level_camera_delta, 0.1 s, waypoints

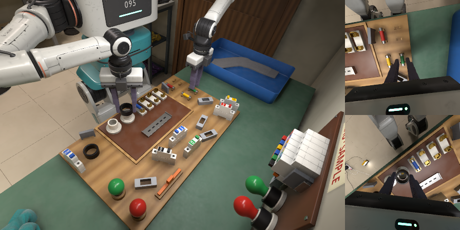R -131 530 507, 0 100 0, 99 0 11, 48. L 144 555 703, 0 100 0, 63 0 77, 25. Base. Camera 613, 6 74 67, 100 -8 0

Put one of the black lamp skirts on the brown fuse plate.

R499504499500500500490 L500500500501501500500 B500500500
